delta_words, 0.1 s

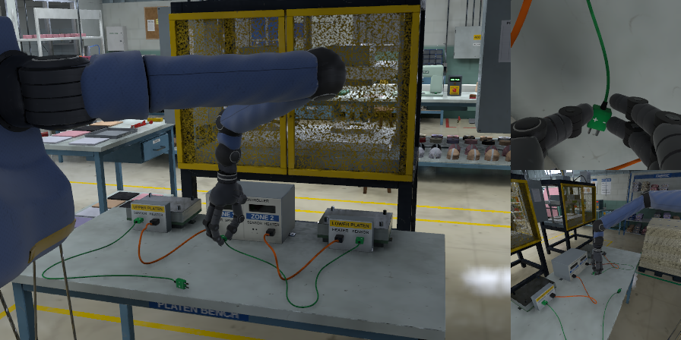R -110 619 1639, -8 99 7, -77 -2 -64, 17, tips 0 -14 177, 15 26 181, -15 24 179. Base. Camera 700, -1 24 97, 100 3 0

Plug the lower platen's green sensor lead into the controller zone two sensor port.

R right 20 up 2 away 14 tipaway 1 cw 13 tipleft 1 close 16t500515493i500500500m500476492 B500500500
